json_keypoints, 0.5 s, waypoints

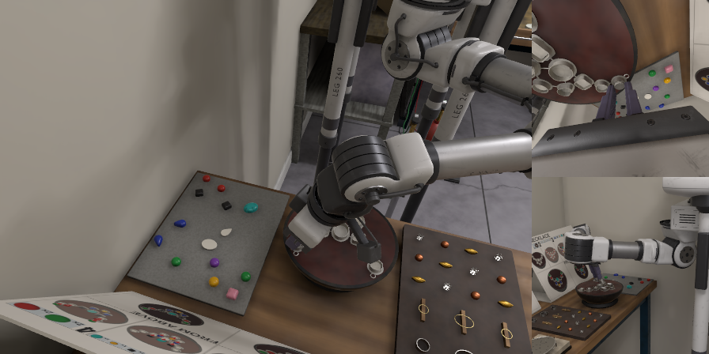R 646 -130 95, -11 -33 -94, 94 -33 0, 17. Camera 994 -75 590, -67 -22 -71, -32 95 1
{"arm": {"points": [660.0, -90.6, 207.4, 628.8, -123.6, 94.8, 663.6, -135.9, 94.8]}}

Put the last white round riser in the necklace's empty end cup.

{"arm": {"points": [659.3, -96.0, 209.2, 621.7, -126.3, 96.3, 670.8, -143.1, 96.5]}}
